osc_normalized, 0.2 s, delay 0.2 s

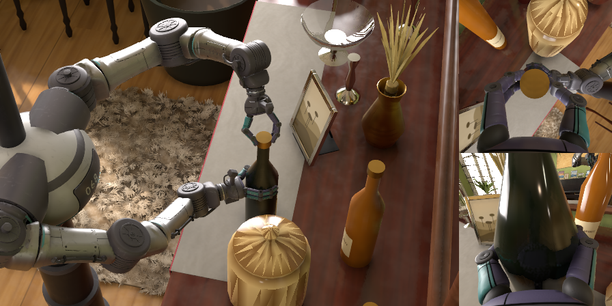R 429 205 154, 84 55 0, 55 -84 0, 58, tips 0 -34 96, 8 35 97, -8 35 97. L 419 196 292, 26 -43 -87, -85 -52 0, 24, tips 0 17 95, 8 -17 96, -8 -19 96. Camera 578 -795 1441, -15 63 -77, 98 22 0

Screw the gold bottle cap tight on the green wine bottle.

[0.000, 0.000, 0.000, 0.000, 0.000, 0.000, -0.04, 0.000, 0.000, 0.000, 0.000, 0.000, 0.000, 0.000, 0.000, 0.000, 0.006, -0.001, 0.000, 0.001, 0.002, -0.293, 0.79, 0.000, 0.000, 0.000, 0.000, 0.000, 0.000, 0.000, 0.000, 0.000]
